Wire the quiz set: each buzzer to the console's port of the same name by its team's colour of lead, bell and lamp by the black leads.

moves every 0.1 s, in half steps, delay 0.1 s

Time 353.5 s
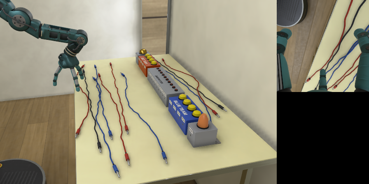C527 R413635545500600500600500506148t500416653i573542653m427542653e370552532

hold
R509506496498500492500t500506500i495497500m505497500
R522514490493502480500t500512500i490494500m510494500
R517522475490496471500t500511500i490494500m510494500
R499524455485486466500t500509500i491495500m509495500
R478524438484478465500t500506500i491495500m509495500
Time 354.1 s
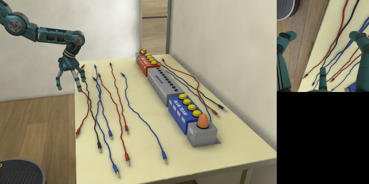C527 R416639539518598494598482510126t500428653i562536653m438536653e360561530

R461512425484472467500t500505500i491495500m509495500
R443498415485468470500t500505500i491495500m509495500
R431484408485466475500t500507500i491495500m509495500
R426474402486466477500t500508500i490495500m509495500
R422466400486466480500t500508500i490494500m510494500
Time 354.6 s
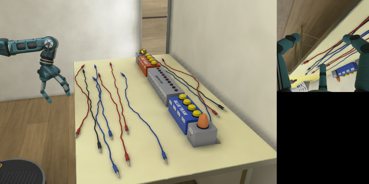C527 R401637517544589491584462540099t500438653i548528653m452528653e325577521

R420458404487466483500t500508500i490494500m510494500
R426456414488470488500t500508500i490494500m510494500
R436458427489476491500t500508500i490494500m510494500
R448464446489482496500t500508500i489494500m511494500
R460472465487488502500t500511500i489494500m511494500
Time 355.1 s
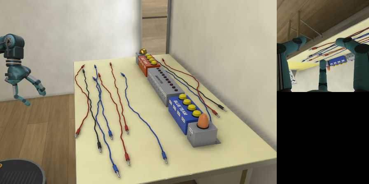C527 R383626496554584496567460563068t500451653i534519653m466520653e299577521

R475482480489494503500t500512500i489493500m511493500
R489494491495498501500t500513500i489493500m511493500
Rt500513499i494497499m506497499
Rt500513499i495497499m505497499
Rt500512500
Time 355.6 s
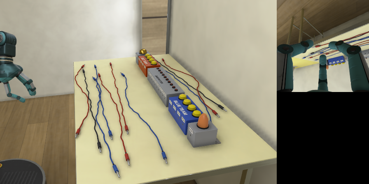C527 R380624493553584493565464567036t500470652i521512652m479512652e296577522

Rt500506498i489493496m511493496
Rt500501500i499499500m501499500
Rt500502500i499499500m501499500
Rt500512496i490494495m510494495 B505500501
Rt500501500i503502501m498501501 B512500502
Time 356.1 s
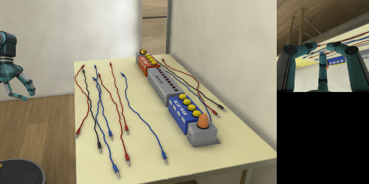C527 R380624493553584493565464567024t500477652i516509651m484509651e296577522

Rt500502499i498499499m502499499 B521500504
Rt500495503i508504504m492504504 B529500506
Rm495503502 B537500507
B544500508
Ri502501500 B551500510
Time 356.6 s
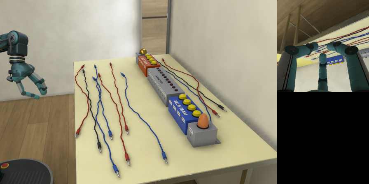C527 R397624496554584494564464568026t500478653i518510653m482510652e313577523

R502500501 B557501511
B562501512
B566501511
B569501511
B572501512
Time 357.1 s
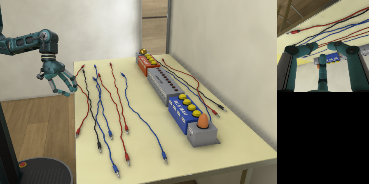C527 R430624503554584496561464571027t500478653i519511652m481511652e345577527

B573501513
B574501513
B573501513
B572501512
B569501512
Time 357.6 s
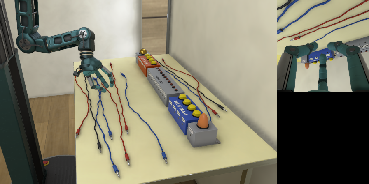C527 R469624513554584499558464573027t500478653i519511652m481511652e383577532

B566501511
B562501510
B557500509
B550500509
B544500509
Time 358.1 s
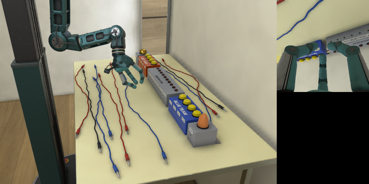C527 R501624522554584501555464575027t500478653i519511652m481511652e414577538

B537500508
B529500505
B520500504
B512500503
hold
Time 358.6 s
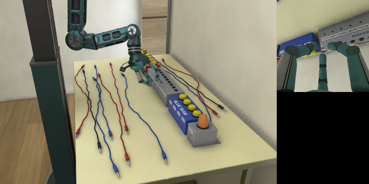C527 R515624527554584502554464576027t500478653i519511652m481511652e427577541

hold
hold
hold
hold
hold
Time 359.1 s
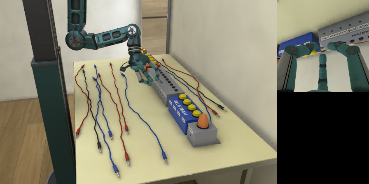C527 R514624527554584502553464576027t500478653i519511652m481511652e427577541

hold
hold
R493482480500506504500
R487468455501512510500
R480468423502518515500
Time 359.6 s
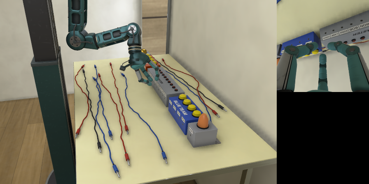C527 R513621523551586500558466574027t500478653i519511652m481511652e429577542

R474480399500522519500
R470488382501524522500
R469496377502524520500
R467500376502524520500
R467504376502524520500
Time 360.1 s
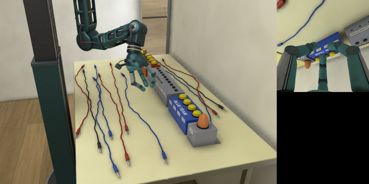C527 R505618493535593494576475560027t500478653i519511652m481511652e443578540

R467504376502524520500
R465504375504524521500
R465506375504524521500
R467506376505522519500
R467504376505522519500
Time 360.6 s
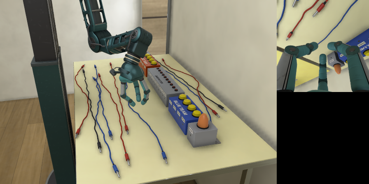C527 R495620461518598493590487542027t500478653i519511652m481511652e459574521

R468502378507522520500
R470504394506520517500
R476504411505518515500
R481506430507514511500
R486504450506512510500
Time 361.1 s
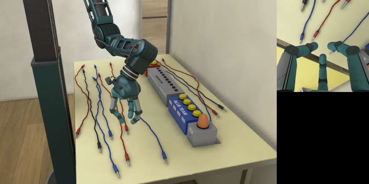C527 R488621436504600498596497526027t500478653i519511652m481511652e467564501

R492504474503508507500
hold
hold
hold
hold
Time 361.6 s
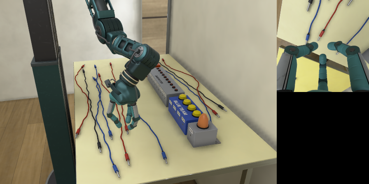C527 R487621432500600500598500522027t500478653i519511652m481511652e471557492

hold
R500508500e500510500
R500524500e500524500
R500540500e500538500
R500550500e500544500
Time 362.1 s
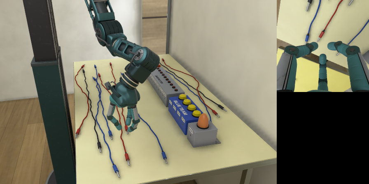C527 R487625432500600500598500522027t500478653i519511652m481511652e470559492

R500554500e500544500
R500550500e500542500
R501542498e500542500
R500542500e500544500
R500542500e499544502
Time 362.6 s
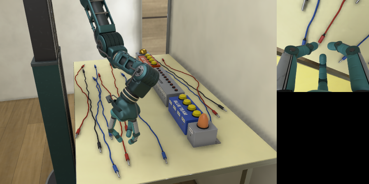C527 R487639432500600500598500522027t500478653i519511652m481511652e471572492

R500538500e499546502
R500524500e499540502
hold
hold
hold
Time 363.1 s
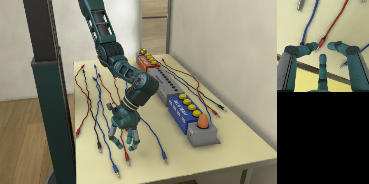C527 R487644432500600500598500522027t500478653i519511652m481511652e470580492

hold
R500500500
R502510501
R505534503
R506548506
R502546504
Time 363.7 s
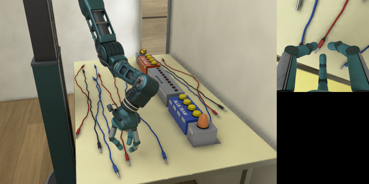C527 R487649432500600500598500522027t500478653i519511652m481511652e471579491

R502530501
R500514500
hold
hold
hold
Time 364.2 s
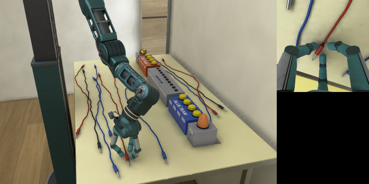C527 R487654432500600500598500522027t500478653i519511652m481511652e472578490

hold
R500502500
hold
R500504500
hold
R499504502
R500504500
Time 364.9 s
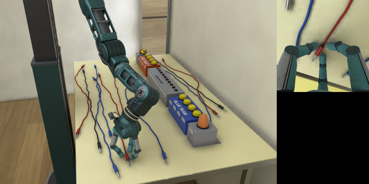C527 R487655432500600500598500522027t500478653i519511652m481511652e472577490

hold
R500502500
R500504500
hold
R500500500
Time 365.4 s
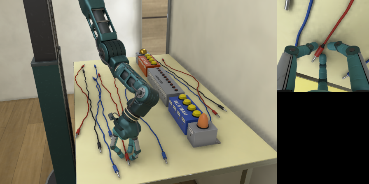C527 R487656432500600500598500522027t500478653i519511652m481511652e472577490

hold
hold
hold
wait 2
Rt500503500i498499500m502499500
Rt500505500i496498500m504498500
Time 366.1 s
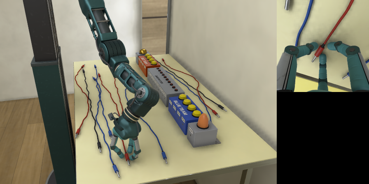C527 R487656432500600500598500522026t500479653i518511652m482511652e472577490

Rt500505500
Rt500505500i496498500m504498500
Rt500501500i496498500m502499500
Ri496498500m500500499
Ri496498500m500500499
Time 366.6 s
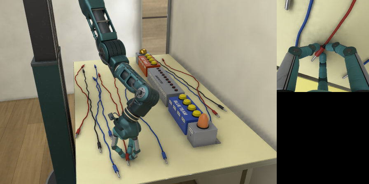C527 R487656432500600500598500522017t500483653i514508652m484509653e472577490

Ri496497500
Rt500507497i493496496m509495496
Rt500519491i479488486m522487487
Rt500529483i469482473m533481475
Rt500530480i468481470m532482473
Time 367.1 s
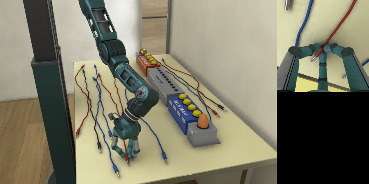C527 R487656432500600500598500522007t500484653i508504650m491505649e472577490

Rt500531480i470483472m529483475
Rt500527484i477487481m523487482
Rt500524487i481489485m519489486
hold
hold
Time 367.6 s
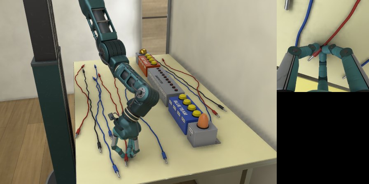C527 R487656432500600500598500522005t500483653i506503649m493504649e472577490

R500496500
R500484500e497488501
R500470500e497472501
R500454500e496464502
R499450502e497464505
R499454502e498462503
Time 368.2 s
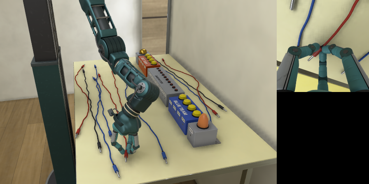C527 R487650432500600500598500522005t500483653i506503649m493504649e472573490

R500460500e500458500
R500460500e500460500
R500460500e500460500
R500460500e500460500
R500460500e500460500
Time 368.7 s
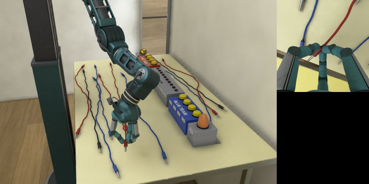C527 R487637432500600500598500522005t500483653i506503649m493504649e472561491

R500462500e500460500
R500472500e502456497
R500486500e503466495
Re501484498
R500500500
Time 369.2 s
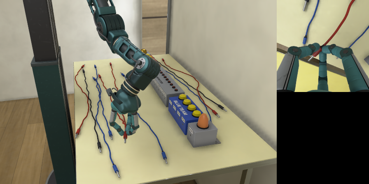C527 R487630432500600500598500522005t500483653i506503649m493504649e472552490

hold
hold
R501492514499492497500
R501488533500482496500
R502490559500474496500t500526485i479488483m520488484
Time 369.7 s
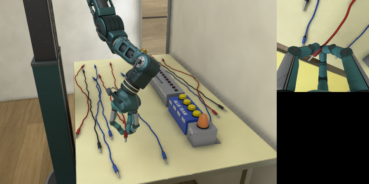C527 R488630434501600500597499526005t500483653i506503649m493504649e471554492

R501494580500468496500t500525486i480489484m519489485
R503500604500464496500i479488483m520488484
R504504619502460497500t500528483i476486480m523487481
R504506626502460497500t500531481i474485476m526485477
R504508626502460497500t500532480i472484475m527484476
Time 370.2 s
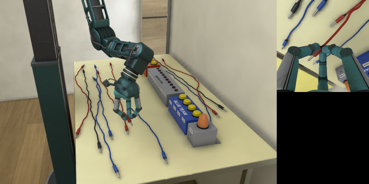C527 R489629462505600502582495557005t500483653i506503649m493504649e458572521

R504508626502462497500
R504508626504462498500
R504510626504462498500
R503512625504462498500
R504512623505464496500
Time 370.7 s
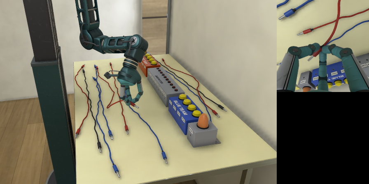C527 R490632495505600505557493582005t500483653i505503649m493504649e441576541

R504510623505464496500
R505510624504464498500
R504512626504464498500
R505512624505466499500
R503512625504466500500
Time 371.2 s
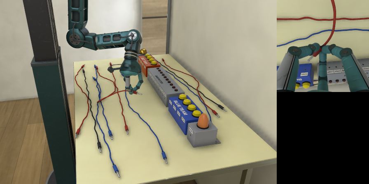C527 R490634525505600508531491595004t500483653i505503649m493504649e428575543

R505512624503466499500
R506514627503464499500
R508512628504464500500
R508514628504466500500
R508514628503466499500
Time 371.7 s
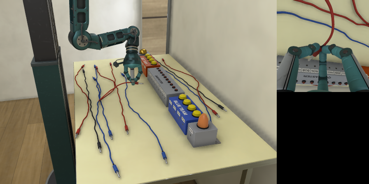C527 R491637560502599511497489599004t500483653i505503649m493504649e434576536

R508516628503466499500
R509518626503466499500
R511522623500468500500
R511524607498472499500
R511524588498478499500
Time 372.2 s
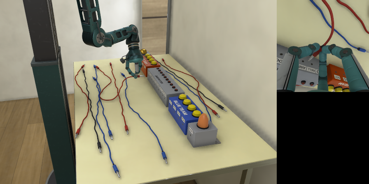C527 R493642589499599510470490595004t500483653i505503649m493504649e446576546

R512526563498484499500
R513526540497490498500
R509518520
hold
R501500498501500498500t500527484i477487481m522487482
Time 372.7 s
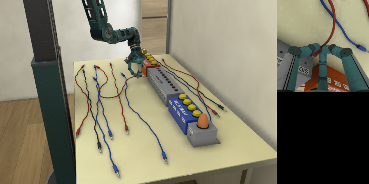C527 R496648601500600507460493591004t500483653i505503649m493504649e454573559

Rt500524487i481489485m519489486
hold
R508500502
R515502502499498497500
R519500504
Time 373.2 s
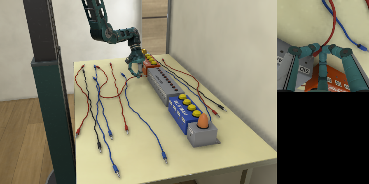C527 R497648601500600508459493591005t500483653i506503649m493504649e454573559

R517500503
R516500505
R514500504
hold
R503500499
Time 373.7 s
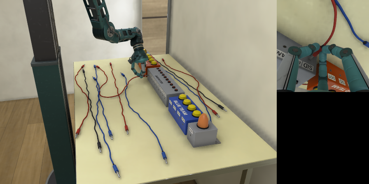C527 R501648602501600507459494591005t500483653i506503649m493504649e456572562

hold
hold
R506498501503502490500t500526486i479488483m521488484
R511498502506502478500t500529483i476486479m524486480
R512498503507502472500t500531481i473485476m526485477
R516498505507502472500t500533479i472484474m528484474
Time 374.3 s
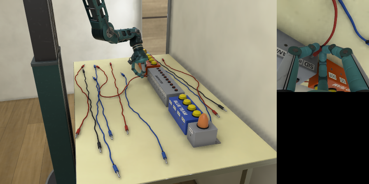C527 R502648602510599510459496591005t500483653i505503649m493504650e453573559

R523496509506504474500
R524494510505504475500
R530492513505502480500
R535490516505502484500
R541488517504502489500
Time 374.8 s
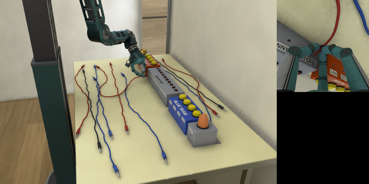C527 R503648603526596512459499591004t500482653i505503649m493504649e451574557

R543490518
R536492514504500498500
R534494513503500499500
R532496512503500499500
R532498509
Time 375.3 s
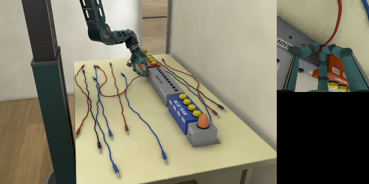C527 R506648604526596512460499591004t500483653i506503649m494504649e452573559

R525498508
R519500504
R512502503
R507502500
R505502499
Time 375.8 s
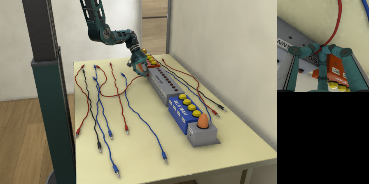C527 R506648604526596513460498591004t500483653i505503649m493504649e451574557

hold
hold
R504500498500500500500t500530482i475486478m524486479
R501500498t500517491i489494491m511493491
R498500499t500502498i507504501m495503501
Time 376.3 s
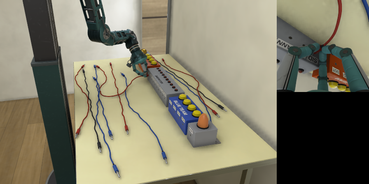C527 R506648604527595514459498591004t500483653i505503649m493504649e451574557

R495498497t500496499i513508503m488507503
R490494497t500496499i515509504m487508504
R485488494t500496500i515509505m491505503
R480476479503506502500t500498500i506504502
R474468457506514506500i500500501
